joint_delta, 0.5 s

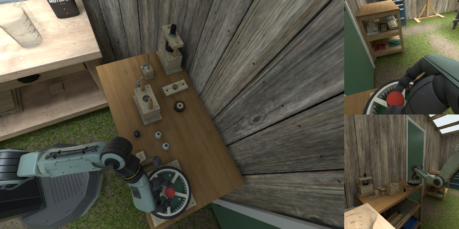R joints 20 24 88 -37 -84 111, 660 -352 910, 60 -24 -77, -51 -85 -14, 16, tips 28 30 149, 29 78 150, 8 54 76, -13 52 67. Torso joints 641. Camera 634 -290 1563, 25 29 -92, 89 -44 11

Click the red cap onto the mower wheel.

R478507466437490491485t503535488i497467486m500500500r500500500
